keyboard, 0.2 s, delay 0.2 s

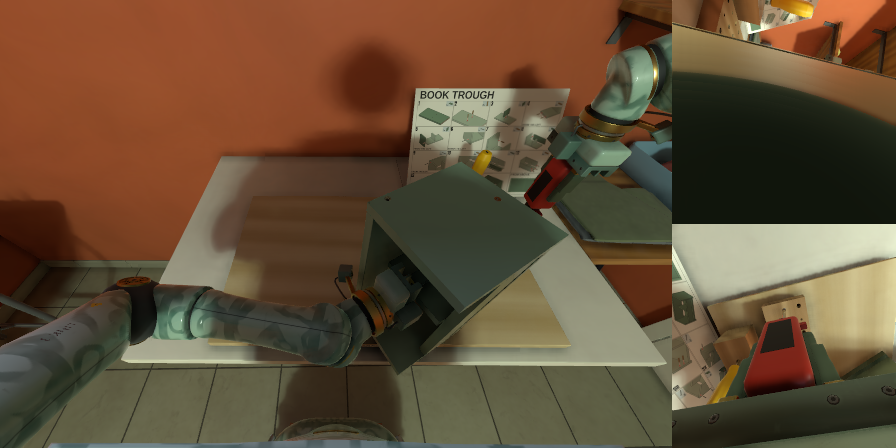R 425 341 383, 1 100 1, -2 1 -100, 42. L 171 377 216, 87 0 50, 0 -100 -1, 15. Base. Head 0 50. Camera 558, 0 77 64, 100 0 0

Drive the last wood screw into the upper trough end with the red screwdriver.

R> x10 L> x15
